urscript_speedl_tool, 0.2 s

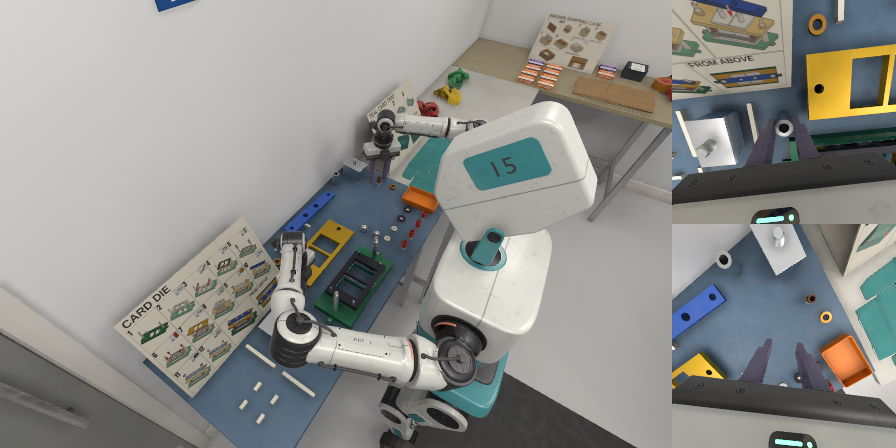R 179 895 1028, 0 100 0, 97 0 24, 44. L -102 966 555, 0 100 0, 52 0 86, 30. Base. Camera 1896, 1 75 66, 100 -2 0

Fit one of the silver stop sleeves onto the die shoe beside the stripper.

speedl(in_tool([0.000, 0.000, 0.000, 0.00, 0.00, 0.00]), a=5) # right
rq_move(167) # right
speedl(in_tool([-0.022, 0.003, -0.124, 0.00, 0.00, 0.00]), a=5) # left
rq_move(254) # left
set_base([0.000, 0.000, 0.00])
